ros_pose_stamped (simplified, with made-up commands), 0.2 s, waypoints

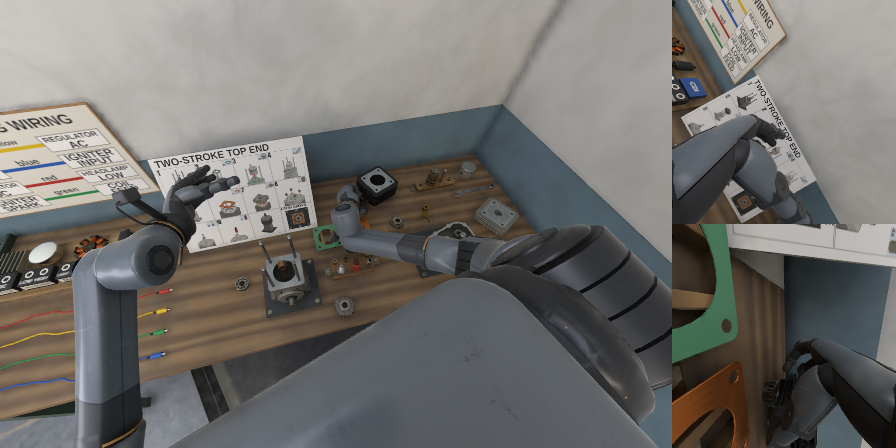R 568 -375 33, 9 -74 -66, 100 6 7, 31, tips 17 14 109, 27 79 111, 6 44 75, -13 40 67. L 549 -1 356, 37 -92 -10, -83 -38 40, 96, tips 17 13 122, 29 -106 123, 6 -107 125, -18 -107 121. Base. Camera 112 -34 738, 48 -27 -83, -48 -88 0
right_pose: {position: {x: 0.5677, y: -0.3751, z: 0.0333}, orientation: {x: 0.636, y: 0.652, z: -0.257, w: 0.322}}
right_gripper: {position: 0.0314}
right_thumb: {thumb_x: 0.0170, thumb_y: 0.0136, thumb_z: 0.1089}
right_index: {index_x: 0.0269, index_y: 0.0794, index_z: 0.1106}
right_middle: {middle_x: 0.0056, middle_y: 0.0437, middle_z: 0.0746}
right_ring: {ring_x: -0.0131, ring_y: 0.0402, ring_z: 0.0666}
left_pose: {position: {x: 0.5490, y: -0.0006, z: 0.3563}, orientation: {x: 0.688, y: -0.281, z: 0.466, w: 0.480}}
left_gripper: {position: 0.0960}
left_thumb: {thumb_x: 0.0168, thumb_y: 0.0126, thumb_z: 0.1220}
left_index: {index_x: 0.0291, index_y: -0.1060, index_z: 0.1235}
left_middle: {middle_x: 0.0056, middle_y: -0.1069, middle_z: 0.1246}
left_ring: {ring_x: -0.0180, ring_y: -0.1070, ring_z: 0.1210}
base: {forward: 0.0000, left: 0.0000, turn_left: 0.000}

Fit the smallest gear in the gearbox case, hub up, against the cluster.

right_pose: {position: {x: 0.5733, y: -0.3943, z: 0.0156}, orientation: {x: 0.638, y: 0.655, z: -0.251, w: 0.319}}
right_gripper: {position: 0.0313}
right_thumb: {thumb_x: 0.0169, thumb_y: 0.0134, thumb_z: 0.1088}
right_index: {index_x: 0.0272, index_y: 0.0794, index_z: 0.1108}
right_middle: {middle_x: 0.0056, middle_y: 0.0437, middle_z: 0.0739}
right_ring: {ring_x: -0.0131, ring_y: 0.0402, ring_z: 0.0667}
left_pose: {position: {x: 0.5485, y: -0.0005, z: 0.3561}, orientation: {x: 0.688, y: -0.281, z: 0.466, w: 0.480}}
base: {forward: -0.0004, left: 0.0000, turn_left: 0.000}
